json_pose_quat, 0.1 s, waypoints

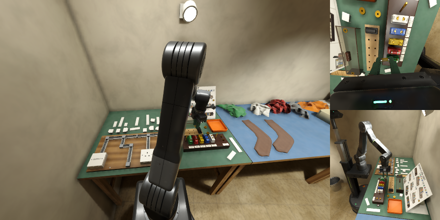R 441 -258 159, 1 1 -100, -98 -21 -1, 25. Base. Camera -82 -7 704, 79 -6 -61, -7 -100 0
{"arm": {"position": [0.441, -0.258, 0.159], "rotation": [0.005, -0.776, 0.630, 0.000], "gripper": 0.025}, "base": [0.000, 0.000, 0.000]}

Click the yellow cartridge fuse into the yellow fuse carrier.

{"arm": {"position": [0.402, -0.299, 0.119], "rotation": [0.001, -0.714, 0.700, 0.000], "gripper": 0.022}, "base": [0.000, 0.000, -0.001]}
